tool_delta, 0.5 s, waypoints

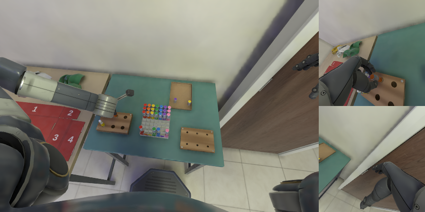R 466 337 298, 0 100 0, 12 0 99, 96, tips 15 -12 123, 21 106 124, 4 106 125, -13 107 122, -28 104 102. L -231 597 335, 0 100 0, 59 0 -81, 24, tips 15 -28 125, 24 -67 126, 6 -66 125, -10 -40 66, -22 -40 59. Base. Head 7 59. Camera 1547, 0 86 51, 100 0 0

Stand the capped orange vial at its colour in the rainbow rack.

R500500500500500500500 L500500505500500500476t500491500i500511500m500509500r500500500l500500500 B500500500 E496496
